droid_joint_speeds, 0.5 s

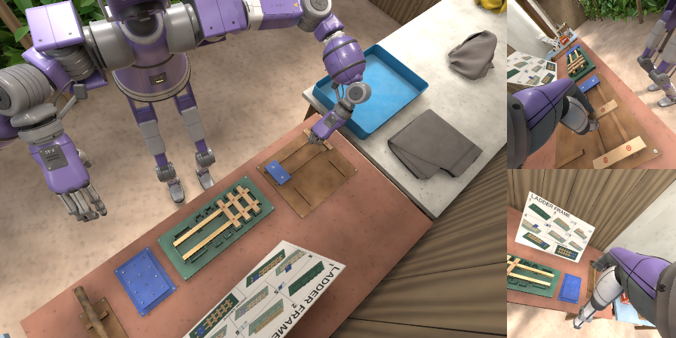R joints 112 59 -44 127 -101 109 -122, 431 -219 1182, 0 0 -100, 100 0 0, 96, tips 15 -12 123, 21 106 124, 4 106 125, -13 107 122. L joints 75 88 -70 85 130 -66 -94, 381 445 880, 0 0 -100, -27 96 0, 5, tips 15 -34 124, 16 -62 125, 6 -44 65, -10 -41 58. Torso joints 433. Base. Camera 754 -46 1770, -36 24 -90, 41 91 8

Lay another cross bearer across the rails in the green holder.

[0.00, 0.00, 0.00, 0.00, 0.00, 0.00, 0.00, 0.00, 0.000, 0.000, 0.000, 0.000, 0.000, 0.000, 0.000, 0.000, 0.000, 0.000, 0.000, 0.000, 0.05, -0.23, 0.10, 0.49, -0.43, 0.27, 0.76, 1.00, 0.000, 0.000, 0.000, 0.000, 0.000, 0.000, 0.000, 0.000, 0.000, 0.000, 0.000, 0.000, 0.000, 0.000, 0.000, 0.000]
